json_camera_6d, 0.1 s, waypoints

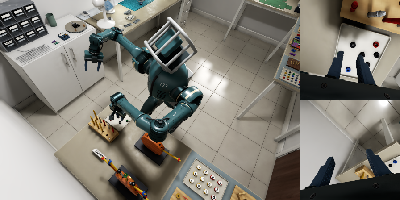R -389 -209 1099, -33 70 63, 88 -1 47, 67. L -194 111 1065, -8 57 82, -82 -50 27, 28. Base. Camera 1036, 7 -58 -81
{"right": {"position": [-0.389, -0.209, 1.099], "rotation": [-0.339, -0.709, 0.618, 0.880, -0.008, 0.474], "gripper": 0.067}, "left": {"position": [-0.194, 0.111, 1.065], "rotation": [-0.564, 0.655, -0.503, -0.822, -0.501, 0.270], "gripper": 0.028}, "base": [0.000, 0.000, 0.000]}

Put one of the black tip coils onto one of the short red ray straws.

{"right": {"position": [-0.388, -0.208, 1.099], "rotation": [-0.336, -0.705, 0.625, 0.878, 0.006, 0.478], "gripper": 0.067}, "left": {"position": [-0.206, 0.126, 1.096], "rotation": [-0.567, 0.650, -0.506, -0.821, -0.493, 0.288], "gripper": 0.028}, "base": [0.000, 0.000, 0.000]}
